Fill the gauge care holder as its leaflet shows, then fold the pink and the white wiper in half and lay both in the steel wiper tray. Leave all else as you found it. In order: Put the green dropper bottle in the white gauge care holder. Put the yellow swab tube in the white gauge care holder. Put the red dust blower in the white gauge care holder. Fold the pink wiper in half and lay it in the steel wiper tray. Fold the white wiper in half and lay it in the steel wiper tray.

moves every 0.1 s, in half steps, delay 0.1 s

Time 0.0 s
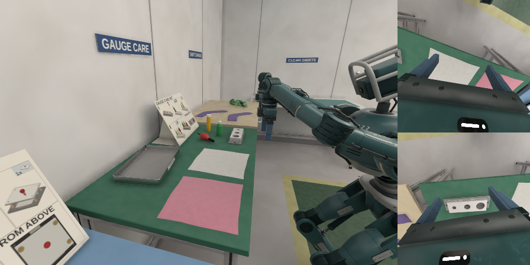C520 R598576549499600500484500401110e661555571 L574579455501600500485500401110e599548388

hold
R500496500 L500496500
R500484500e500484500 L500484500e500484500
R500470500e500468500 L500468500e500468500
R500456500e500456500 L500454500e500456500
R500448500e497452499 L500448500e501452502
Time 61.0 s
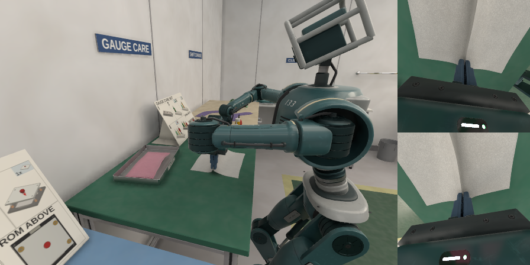C520 R534612500499600501406499535002e591543546 L516613447501600500594499465002e502548373

R476390501502500504500 L478388500499498503500
R463394498501498506500e485458492 L468394498501498506500
R440406496504496513500e468456484 L447406492503496514500
R416422492506494522500 L427422487504494522500
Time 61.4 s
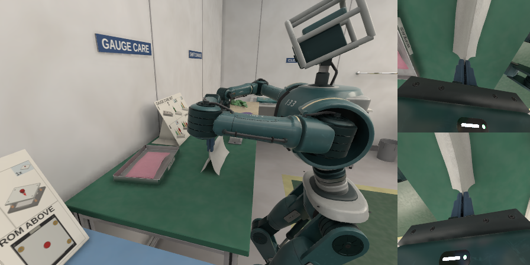C520 R529592500497600501406496534002e590535545 L512593447498600500594502466002e502536372

R398450487507492528500 L412448483508490530500
R386470484507490532500 L401468479509490533500
R379486481509490536500 L397486476509490536500
R377496480509490538500 L395494476509490538500
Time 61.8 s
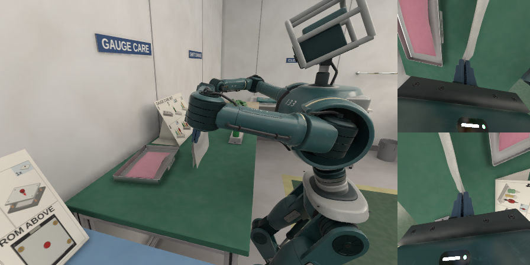C520 R506579497476597506407475528002e580530540 L492580443476597505593524473002e502529365

R376500483510488539500e448504472 L395496476509490538500
R379500483509488538500e453504472 L396496477509490538500
R376500487509490538500e451508468 L391498482509490538500
R376502491509492538500 L389502487509492536500
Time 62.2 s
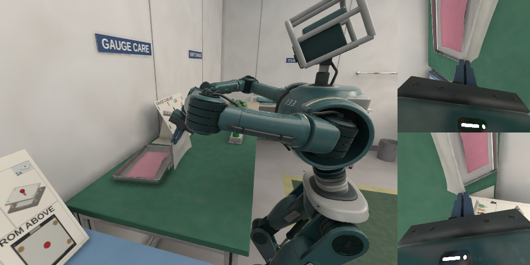C520 R484579494454588509414453519002e569530534 L473580439454589508586546481002e502528359

R377504498507494537500 L387504492508494534500
R379506503506496535500 L388504499506494535500
R378508510505496533500 L383506506505496533500
R380510514507498532500 L381506511507498532500e497520530
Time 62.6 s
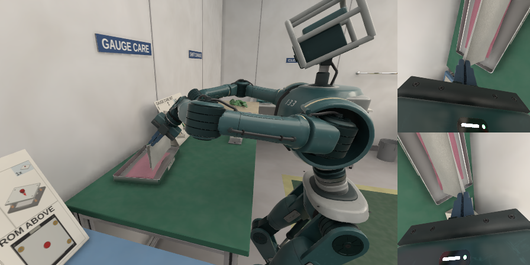C520 R455579493432572511429431512002e558535526 L446580438431572510571569489002e502532358

R382510517506500530500 L383508515506500530500
R387512519506500530500 L388508517503500530500
R407520519504500527500 L407520514503500525500
R435534514503500521500 L436534511502502519500
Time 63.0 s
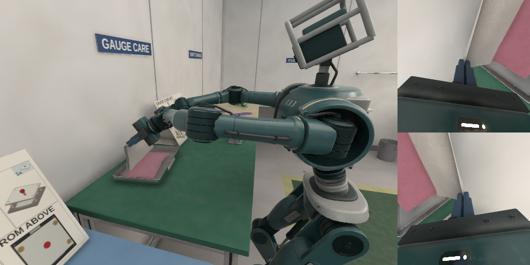C520 R434581495420558513443419510002e548542515 L425581440419558512557581491002e501537366

R477546507502500508500 L478546504502502508500
R512556501500500496500 L511554499500500496500
R538558497498500483500e507504514 L538556495498500483500
R549554496496500473500 L547554492496500473500
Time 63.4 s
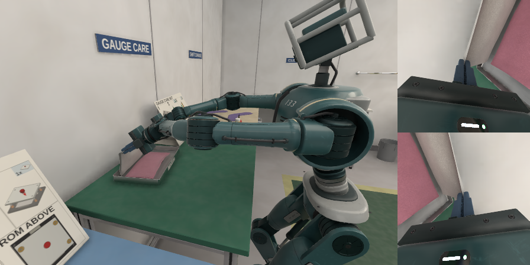C520 R427589497416553513448415508002e545549510 L418590442416553513552585492002e501544370

R555550493495500467500 L553552490495498467500
R555550493496502464500 L554552492493498463500
R555550493496502464500 L556550491493500463500
R556550493493500463500 L556550493494500465500
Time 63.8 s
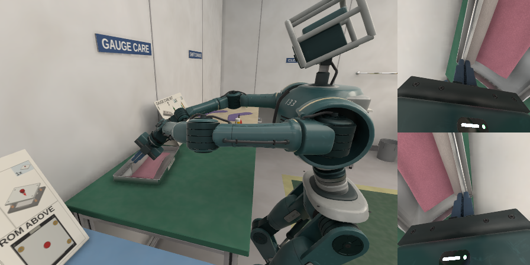C520 R439601495431572511429430512002e547548513 L430602440432572510571569489002e501545368

R558550492493500463500 L556550491494500465500
R556548493494500465500 L554548492494500465500
R548540494497500470500 L547540491497500470500
R538530495498500477500 L537530493498500477500
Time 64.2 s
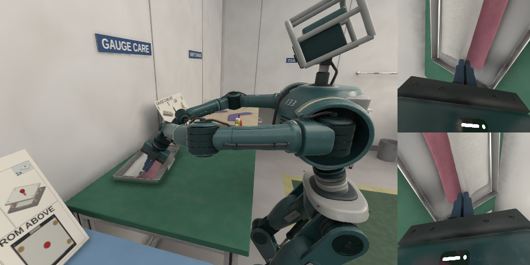C520 R450611493451587508414450514002e547549513 L442612438451587507586549486002e501547368

R521518497497500486500 L521516497
hold
R501500502 L500502500499500498500
hold
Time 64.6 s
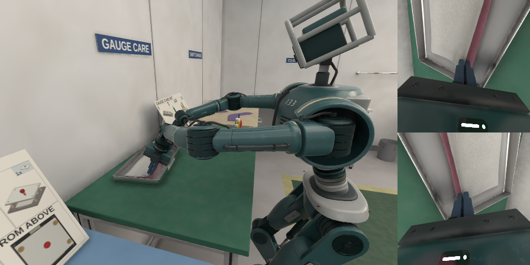C520 R454614493458591506410458515002e547550513 L446615437458590507589543486002e501549367

hold
R500500500500500500516 L500500500498498501516
hold
L500500500500500500500
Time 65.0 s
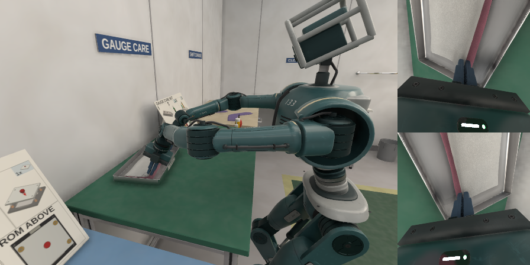C520 R454614493458591506411458515007e547550513 L445615437458591506590542486008e501549368

hold
L502498499
R504494498 L506494499
R510484497503500501500 L512484497
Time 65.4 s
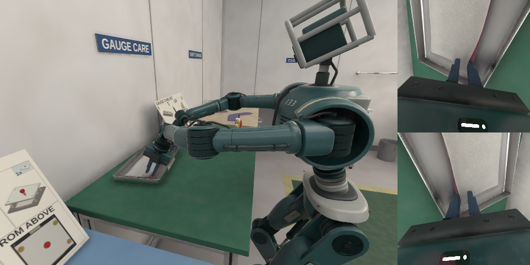C520 R454614493458591506411458515018e547550513 L446615437458591506590542486018e501549368

R517472498 L516474497
R523462498 L522462496
R538446495499500498500 L538444495
R551430495498500496540 L553430490500500496540
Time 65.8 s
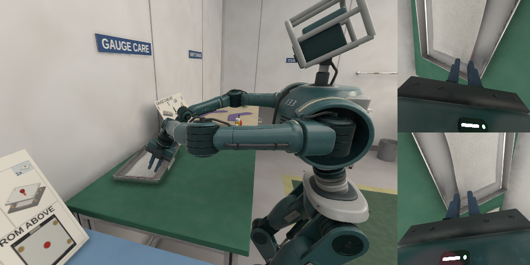C520 R458608492458590507411457514018e549547516 L450609436458591506590542486018e501546365

R570424497497500490540 L567424483498500492540
R581430498497500486540 L578430478497500486540
R589436499498500481537 L585438474498500481537
R592440502496500478500 L588440471497500479500
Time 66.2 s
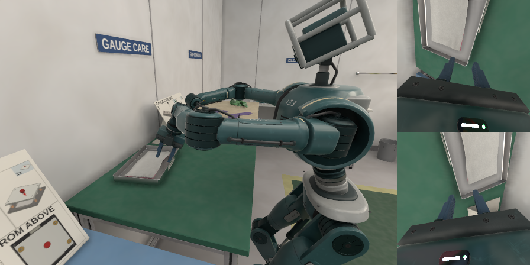C520 R471594491463593506409462515042e557538525 L462595433463593506592537486041e501537357

R594442501496500478500 L588444471496500478500
R589446501497500479500 L584446472496500478500
R574456502498500481500e530470516 L572456478496500482500e507472479
R556466502499500485500 L554466483497500486500
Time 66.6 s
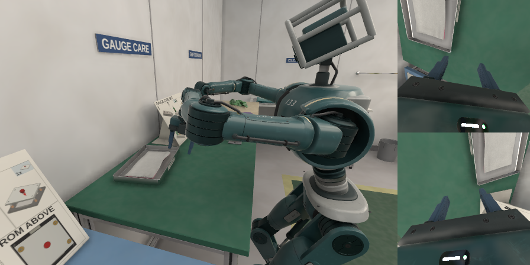C520 R490582492476597504404475515070e565532532 L480583427476597503596524485069e503531350

R529482499 L529482490
R509494500
R502500499499500498500
hold
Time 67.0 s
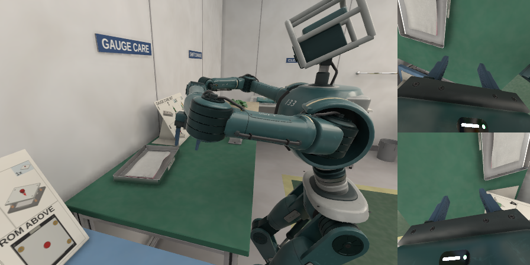C520 R497578492482598504403482515070e568529533 L487578425482598502597518485069e504528348

hold
hold
hold
hold
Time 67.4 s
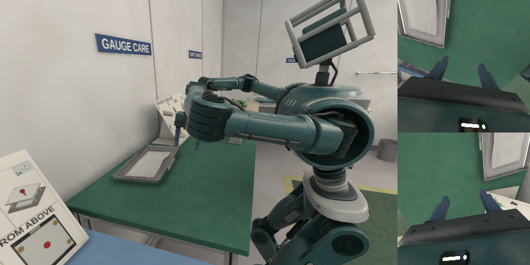C520 R498578492482598503403482515070e568529533 L487578425483598502597518484069e504528348

hold
hold
hold
hold
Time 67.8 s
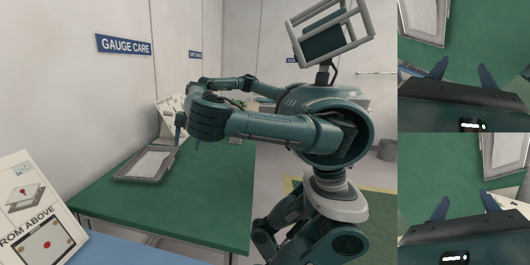C520 R498578492482598503403482515070e568529533 L487578425483598502597518484069e504528348

done
